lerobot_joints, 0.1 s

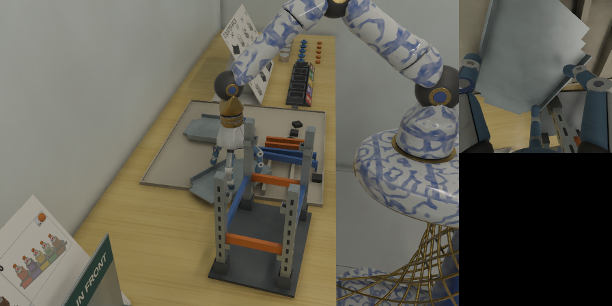R joints 9 49 29 91 -21 51 -121, 542 108 53, -10 7 -99, -83 55 12, 125, tips 0 -95 140, 50 29 147, -51 29 147. Torso joints 589. Base. Camera 367 1050 749, 17 -82 -55, -98 -20 0
{"j1.pos": 9.5, "j2.pos": 48.9, "j3.pos": 28.6, "j4.pos": 91.0, "j5.pos": -20.9, "j6.pos": 50.9, "j7.pos": -121.0, "grip.pos": 88, "thumb_x.pos": 0.0, "thumb_y.pos": -94.9, "thumb_z.pos": 139.6, "index_x.pos": 50.2, "index_y.pos": 29.2, "index_z.pos": 146.6, "middle_x.pos": -50.6, "middle_y.pos": 29.2, "middle_z.pos": 146.6, "t1.pos": 588.6, "forward.pos": 0.0, "left.pos": 0.0, "turn_left.pos": 0.0}

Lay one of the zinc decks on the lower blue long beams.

{"j1.pos": 9.5, "j2.pos": 48.8, "j3.pos": 28.7, "j4.pos": 91.4, "j5.pos": -20.4, "j6.pos": 50.9, "j7.pos": -120.6, "grip.pos": 87, "thumb_x.pos": 0.0, "thumb_y.pos": -94.8, "thumb_z.pos": 139.6, "index_x.pos": 50.4, "index_y.pos": 29.3, "index_z.pos": 146.8, "middle_x.pos": -50.6, "middle_y.pos": 29.2, "middle_z.pos": 146.7, "t1.pos": 588.6, "forward.pos": 0.0, "left.pos": -0.1, "turn_left.pos": 0.0}
